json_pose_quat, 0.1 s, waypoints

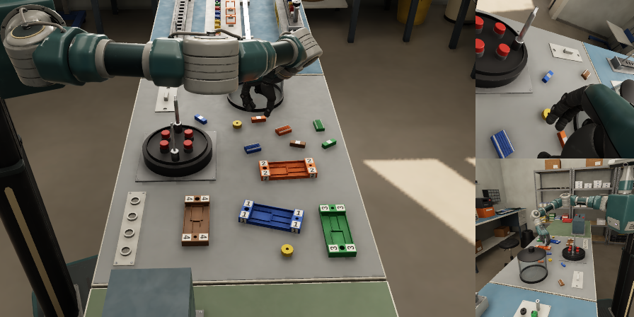R 540 -131 112, 0 -1 -100, -50 87 -1, 35, tips 15 22 124, 24 72 125, 6 72 125, -10 40 66, -21 39 60. Base. Camera 106 -1089 832, 28 71 -65, 93 -37 0
{"arm": {"position": [0.540, -0.131, 0.112], "rotation": [0.001, 0.260, -0.966, 0.006], "gripper": 0.035, "thumb": [0.015, 0.022, 0.124], "index": [0.024, 0.072, 0.125], "middle": [0.006, 0.072, 0.125], "ring": [-0.010, 0.040, 0.066], "little": [-0.021, 0.039, 0.060]}, "base": [0.000, 0.000, 0.000]}

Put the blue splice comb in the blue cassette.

{"arm": {"position": [0.525, -0.145, 0.083], "rotation": [0.001, 0.105, -0.994, 0.001], "thumb": [0.015, 0.021, 0.124], "index": [0.024, 0.072, 0.126], "little": [-0.021, 0.039, 0.059]}, "base": [0.000, 0.001, 0.000]}
